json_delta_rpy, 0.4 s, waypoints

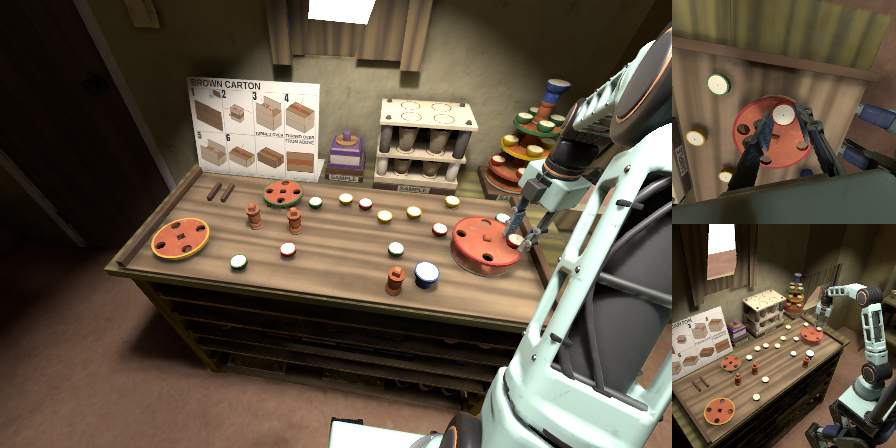R 516 -212 101, 0 0 -100, -92 -40 0, 39. Base. Head 8 45. Camera 1 146 605, 70 10 -71, 14 -99 0

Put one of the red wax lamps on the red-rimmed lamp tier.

{"arm": {"grip": 0.37}, "head": {"pan": 0.1, "tilt": 0.1}}
